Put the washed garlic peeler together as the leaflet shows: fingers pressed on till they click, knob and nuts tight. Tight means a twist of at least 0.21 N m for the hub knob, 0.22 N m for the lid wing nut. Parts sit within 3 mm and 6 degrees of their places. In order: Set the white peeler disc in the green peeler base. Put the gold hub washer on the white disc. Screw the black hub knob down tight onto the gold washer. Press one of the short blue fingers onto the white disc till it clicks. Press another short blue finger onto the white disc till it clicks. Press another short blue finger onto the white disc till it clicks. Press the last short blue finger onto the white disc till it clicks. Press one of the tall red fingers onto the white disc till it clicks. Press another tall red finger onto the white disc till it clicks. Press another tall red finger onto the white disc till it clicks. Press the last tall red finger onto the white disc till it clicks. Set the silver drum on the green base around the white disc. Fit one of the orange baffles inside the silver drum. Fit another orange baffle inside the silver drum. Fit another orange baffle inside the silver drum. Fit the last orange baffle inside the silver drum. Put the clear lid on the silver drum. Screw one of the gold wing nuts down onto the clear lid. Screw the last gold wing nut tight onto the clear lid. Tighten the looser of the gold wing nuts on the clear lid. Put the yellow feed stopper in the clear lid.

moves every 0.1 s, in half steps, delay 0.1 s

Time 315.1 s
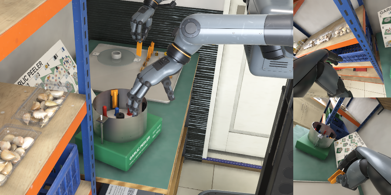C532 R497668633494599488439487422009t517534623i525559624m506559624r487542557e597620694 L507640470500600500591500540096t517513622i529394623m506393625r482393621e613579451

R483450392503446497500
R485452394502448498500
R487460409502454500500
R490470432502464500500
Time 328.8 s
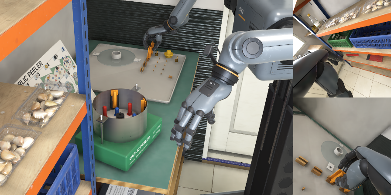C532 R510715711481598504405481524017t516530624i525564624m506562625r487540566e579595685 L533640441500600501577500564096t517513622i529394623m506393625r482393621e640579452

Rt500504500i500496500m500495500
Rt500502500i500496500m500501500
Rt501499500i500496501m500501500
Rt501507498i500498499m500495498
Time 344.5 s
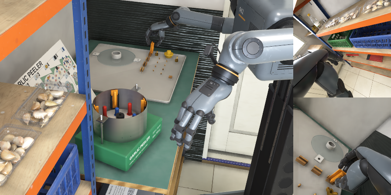C532 R514715725481598505405481524025t516526623i525568624m506568624r487540567e617666665 L533640440500600501577500564096t517513622i529394623m506393625r482393621e640579452

Ri500497500m500495500
Rt500503500i500496500m500495500
Rt500503500i500496500m500495500
Rt500502501m500499500
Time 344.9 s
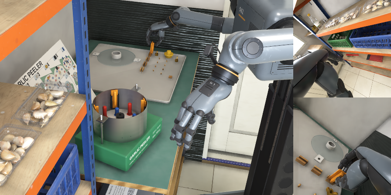C532 R513715725481598505405481524017t517530623i525563624m506562625r487540567e617666665 L533640441500600501577500564096t517513622i529394623m506393625r482393621e640579452

Rt500503501i500496501m500501500
Rt500503500i500496500
Rt500505500i500501500
Rt501507498i500495498m500496498
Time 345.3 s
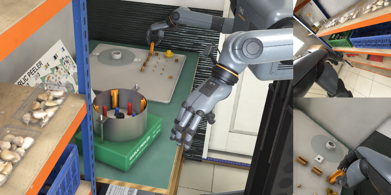C532 R513715725481598505405481524013t516532624i525562625m506563625r487540567e616666665 L533640440500600501577500564096t517513622i529394623m506393625r482393621e640579452

Rt502519493i499488496m500490495r500500498
Rt504530486i498481493m500484492r500500497
R500494500t505533484i498480492m500483492r500500497
R499470496r500500497
R497446487500496500500r500500497
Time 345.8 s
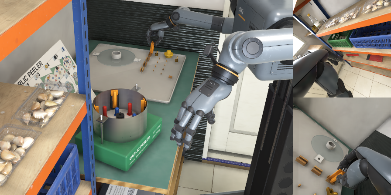C532 R514715725481598505405481524009t516535623i525560625m506561624r487540564e617666665 L533640441500600501577500564096t517513622i529394623m506393625r482393621e640579452

R488438452498484500500r500500497
R480442416498472498500r500500497
R474448394500466498500
R474454388500464498500i498480492r500501497
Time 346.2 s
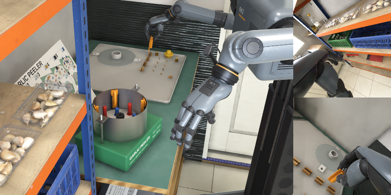C532 R511703715481598502403481513009t516535623i525560625m506560624r487540560e620662667 L533640441500600500577500564096t517513622i529394623m506393625r482393621e640579452

R472456385498464498500
R473458383498464498500
R475458384498462500500r500501499
R475458384498462500500
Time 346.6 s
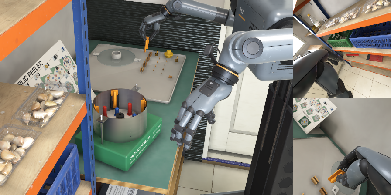C532 R505693689483599498402483487009t516535623i525560625m506560624r487541557e621659669 L533640440500600500577500564096t517513622i529394623m506393625r482393621e640579452

R475458384500464498500
R475458384500464498500
R477460382498462500500
R479462383498462500500
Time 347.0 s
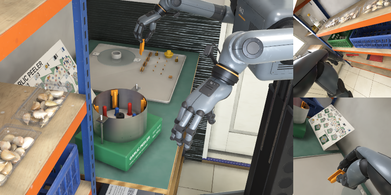C532 R499683660485599494411484457009t516535623i525560625m506560624r487542557e613657674 L533640440500600501577500564096t517513622i529394623m506393625r482393621e640579452

R479462383500464498500
R479462383500464498500
R481464381500464500500
R484466380500464500500
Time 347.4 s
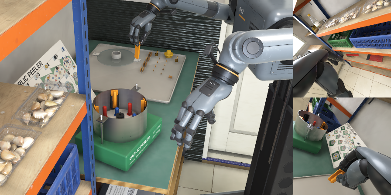C532 R495674634489599491426485434009t516535623i525560625m506560624r487542557e597654679 L533640441500600500577500564096t517513622i529394623m506393625r482393621e640579452

R485468382500464500500
R486468380498464500500
R486468380498466500500
R486470380500466500500e391492474
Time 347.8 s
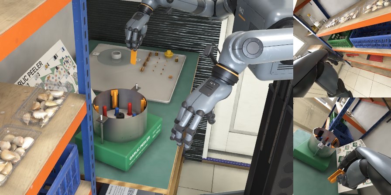C532 R492667608492599489447486416009t516535623i525560625m506560624r487542557e575650679 L533640441500600500577500564096t517513622i529394623m506393625r482393621e640579452

R488470379500464500500e390498459
R488472377500464500500e389500445
R491478375500464500500
R491486373498464500500
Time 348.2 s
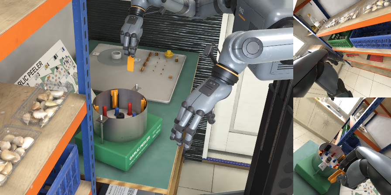C532 R490662585495599489468488406009t516535623i525560625m506560624r487542557e557649671 L533640441500600500577500564096t517513622i529394623m506393625r482393621e640579452

R493500374498466500500
R493514374500466502500
R493522375500464502500
R495524374500464502500
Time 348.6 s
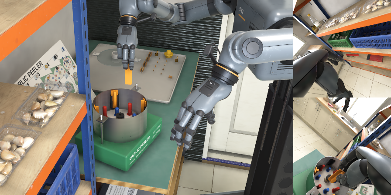C532 R488662557499599489494489401009t516535623i525560625m506560624r487542557e537649653 L533640441500600500577500564096t517513622i529394623m506393625r482393621e640579452

R497524374500466502500
R497522383498468502500
R498516407498474502500
R500512436500484502500
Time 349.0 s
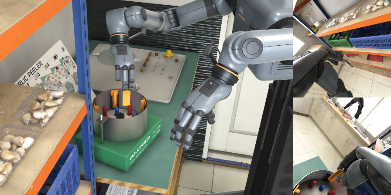C532 R487667531502599490520490403009t516535623i525560625m506560624r487542557e525648629 L533640440500600500577500564096t517513622i529394623m506393625r482393621e640579452

R499508469500492502500
R500506492
R500504500498500500500
hold
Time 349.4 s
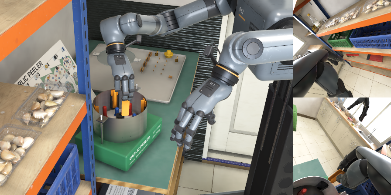C532 R487669522502600490528490405009t516535623i525560625m506560624r487542557e523646621 L533640440500600501577500564096t517513622i529394623m506393625r482393621e640579452

hold
hold
R501502506
R502508511502502500500
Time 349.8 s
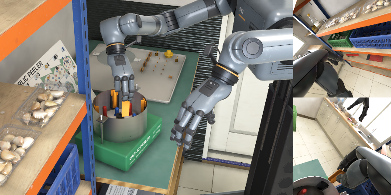C532 R487670522502599490528490405009t516535623i525560625m506560624r487542557e524646621 L533640440500600501577500564096t517513622i529394623m506393625r482393621e640579452

R503522507m500485493r500501500
R500534502
R500532498
R500522498
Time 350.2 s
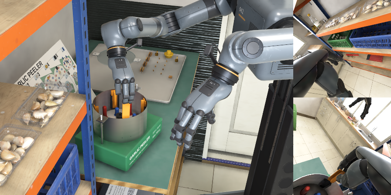C532 R487674524502600491527490404009t516535623i525560625m506560624r486543557e525648622 L533640441500600501577500564096t517513622i529394623m506393625r482393621e640579452

R500516498
R500516500
hold
hold
